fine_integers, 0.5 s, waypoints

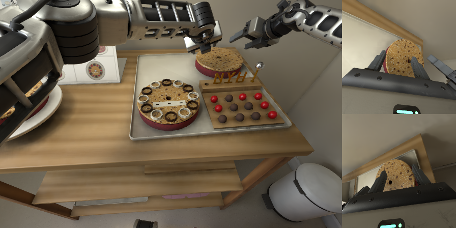R 753 -194 98, 66 41 -63, 20 -91 -38, 68. L 698 -48 97, 75 -16 -64, 12 -92 37, 68. Base. Camera 118 9 353, 66 8 -74, 11 -99 0
75282,-19375,9804,-25008,-523,-10296,6841,69824,-4818,9737,25720,3874,11457,6845,0,0,0

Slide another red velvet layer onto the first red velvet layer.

75335,-19255,7733,-25009,-522,-10294,6841,70027,-5082,7726,25686,3852,11539,6845,-1,3,1
